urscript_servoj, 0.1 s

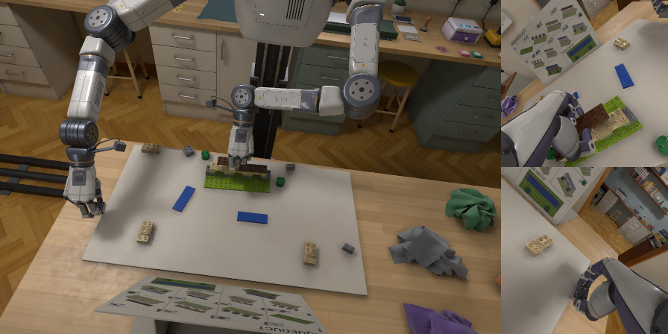R joints 45 54 -65 60 79 -30 -8, 619 -463 62, 0 0 -100, 99 14 0, 26, tips 16 24 124, 24 64 126, 7 66 125, -10 43 56, -22 42 51. L joints 62 4 -108 99 26 -86 112, 414 -92 90, -5 -4 -100, -100 -6 5, 16, tips 17 -26 106, 18 -68 107, 6 -44 64, -10 -42 58, -22 -41 52. Torso joints 856. Base. Camera 1040 -44 851, -63 1 -78, -9 99 9
servoj([0.7778, 0.9485, -1.1293, 1.0557, 1.3746, -0.5183, -0.1320]) # right
rq_move(187) # right
set_thumb([0.016, 0.024, 0.124]) # right
set_index([0.024, 0.064, 0.126]) # right
set_middle([0.007, 0.066, 0.125]) # right
set_ring([-0.010, 0.043, 0.056]) # right
set_little([-0.022, 0.042, 0.051]) # right
servoj([1.0899, 0.0716, -1.8805, 1.7197, 0.4497, -1.5017, 1.9468]) # left
rq_move(214) # left
set_thumb([0.017, -0.026, 0.106]) # left
set_index([0.018, -0.068, 0.107]) # left
set_middle([0.006, -0.044, 0.064]) # left
set_ring([-0.010, -0.042, 0.058]) # left
set_little([-0.022, -0.041, 0.052]) # left
set_torso([0.856])
set_base([0.000, 0.000, 0.0000])

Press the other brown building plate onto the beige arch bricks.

servoj([0.7770, 0.9466, -1.1301, 1.0550, 1.3717, -0.5165, -0.1293]) # right
rq_move(226) # right
set_thumb([0.019, 0.054, 0.113]) # right
set_index([0.022, 0.048, 0.120]) # right
set_middle([0.006, 0.053, 0.119]) # right
set_ring([-0.010, 0.042, 0.056]) # right
set_little([-0.021, 0.041, 0.051]) # right
servoj([1.0463, -0.0147, -1.8805, 1.6221, 0.4362, -1.4936, 1.9598]) # left
rq_move(254) # left
set_thumb([0.018, -0.029, 0.105]) # left
set_index([0.018, -0.065, 0.106]) # left
set_ring([-0.010, -0.042, 0.057]) # left
set_little([-0.021, -0.041, 0.052]) # left
set_torso([0.857])
set_base([0.000, 0.000, -0.0005])
